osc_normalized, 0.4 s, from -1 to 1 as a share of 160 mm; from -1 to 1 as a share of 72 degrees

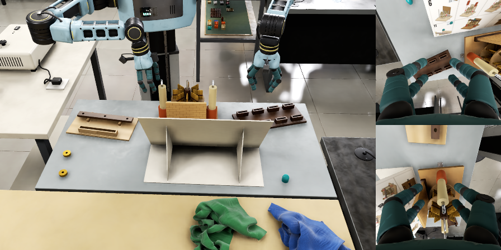R 349 -74 1010, 6 17 -98, -95 32 0, 58, tips 18 -37 131, 19 37 131, -19 36 131, -19 -37 131. L 523 301 1062, 0 0 -100, -42 -91 0, 41, tips 19 28 131, 19 -29 131, -19 -29 131, -19 29 131. Base. Camera 1461 -152 1754, -74 15 -65, 20 98 -1

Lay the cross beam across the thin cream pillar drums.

[-0.171, -0.553, -0.327, -0.060, 0.021, -0.021, -0.04, 0.000, 0.000, 0.000, 0.000, 0.000, 0.000, 0.000, 0.000, 0.000, 0.000, 0.000, 0.000, -0.001, -0.002, 0.001, 0.000, 0.000, 0.000, 0.25, 0.000, 0.000, 0.000, 0.000, 0.000, 0.000, 0.000, 0.000, 0.000, 0.000, 0.000, 0.000, 0.000, 0.000, 0.000]
